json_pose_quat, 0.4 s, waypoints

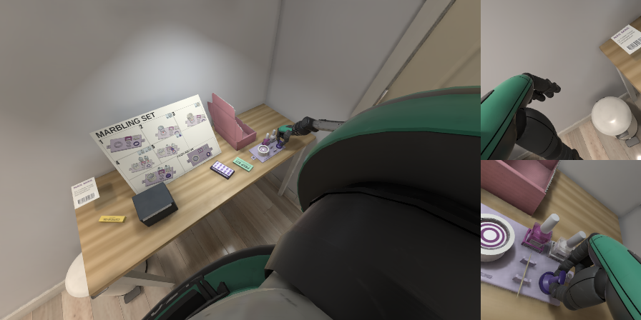R 417 -621 34, 3 2 -100, 99 -15 3, 1, tips 15 35 124, 16 57 126, 6 45 63, -10 43 56, -22 42 51. L 429 447 303, 0 0 -100, -100 0 0, 96, tips 15 12 123, 21 -106 124, 4 -106 125, -13 -107 122, -28 -104 102. Base. Head -39 49. Camera 79 -49 637, 48 -42 -77, -63 -78 3
{"right": {"position": [0.417, -0.621, 0.034], "rotation": [0.003, 0.759, 0.651, 0.018], "gripper": 0.001, "thumb": [0.015, 0.035, 0.124], "index": [0.016, 0.057, 0.126], "middle": [0.006, 0.045, 0.063], "ring": [-0.010, 0.043, 0.056], "little": [-0.022, 0.042, 0.051]}, "left": {"position": [0.429, 0.447, 0.303], "rotation": [0.001, 0.707, -0.707, 0.000], "gripper": 0.096, "thumb": [0.015, 0.012, 0.123], "index": [0.021, -0.106, 0.124], "middle": [0.004, -0.106, 0.125], "ring": [-0.013, -0.107, 0.122], "little": [-0.028, -0.104, 0.102]}, "base": [0.000, 0.000, 0.000], "head": [-0.679, 0.848]}

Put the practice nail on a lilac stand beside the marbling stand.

{"right": {"gripper": 0.012, "thumb": [0.015, 0.027, 0.124], "index": [0.015, 0.066, 0.126], "middle": [0.006, 0.045, 0.065], "ring": [-0.010, 0.041, 0.058], "little": [-0.022, 0.041, 0.053]}}
